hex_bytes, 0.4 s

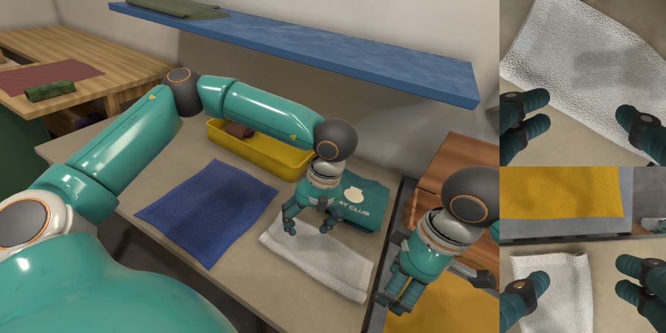R 297 422 224, 4 100 6, -56 7 -82, 53, tips 0 -35 146, 12 34 147, -12 34 147. L 174 448 359, 6 100 3, 100 -6 -5, 52, tips 0 35 145, 12 -34 146, -12 -34 146. Base. Camera 1342, 6 62 78, 100 -10 0

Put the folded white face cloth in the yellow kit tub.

8B981471D7848107E395280080080080080080080080080081190C7A3856794B7395D800800800800800800800800800800800800
